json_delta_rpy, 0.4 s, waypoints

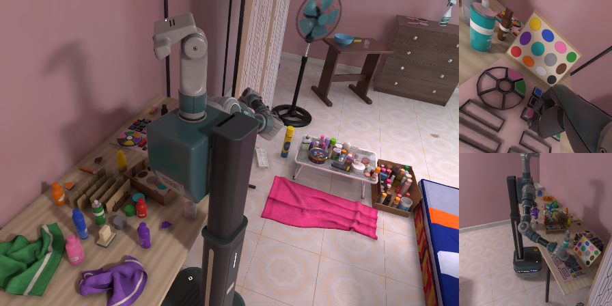R 332 -649 31, 0 0 -100, 97 24 0, 7, tips 15 33 124, 16 63 125, 7 45 65, -10 42 57, -22 41 52. Base. Camera -438 600 988, 40 -68 -61, -82 -56 9

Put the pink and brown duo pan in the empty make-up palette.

{"arm": {"position": {"x": 0.3, "y": 1.1, "z": -4.4}, "grip": 0.00, "thumb": {"thumb_x": 0.8, "thumb_y": 6.1, "thumb_z": -1.7}, "index": {"index_x": 0.4, "index_y": -5.7, "index_z": -1.6}, "middle": {"middle_x": 0.0, "middle_y": 0.1, "middle_z": 0.0}, "ring": {"ring_x": -0.1, "ring_y": 0.2, "ring_z": 0.0}, "little": {"little_x": 0.5, "little_y": -0.4, "little_z": 0.2}}, "base": {"forward": -0.1, "left": 0.1, "turn_left": 0.0}}
